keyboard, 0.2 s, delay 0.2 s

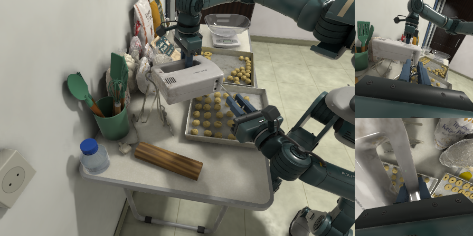R 36 408 630, -1 100 0, -38 0 93, 23. L 161 379 426, -38 1 93, 93 -1 38, 18. Camera 1323, 1 73 69, 100 -1 0

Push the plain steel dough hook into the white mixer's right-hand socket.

R> x23 L> d1 r1 s1 x18
